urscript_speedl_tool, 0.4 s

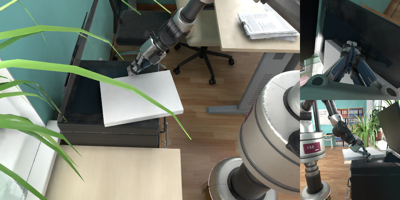R -77 726 702, -69 71 -15, 69 71 15, 0. Camera 1061, 0 80 60, 100 0 0

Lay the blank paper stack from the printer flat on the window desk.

speedl(in_tool([-0.024, 0.011, -0.012, 0.00, 0.02, 0.01]), a=5)
rq_move(255)
